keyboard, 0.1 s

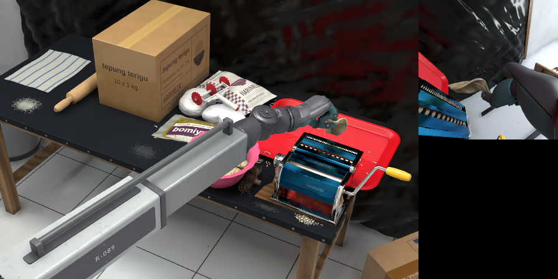R 342 856 1218, 75 65 10, 50 -66 56, 0, tips 17 43 122, 17 59 122, 6 33 71, -8 29 64, -17 31 56. Camera 1632, 1 60 80, 100 -2 0

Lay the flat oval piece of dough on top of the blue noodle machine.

> a5 f8 s7
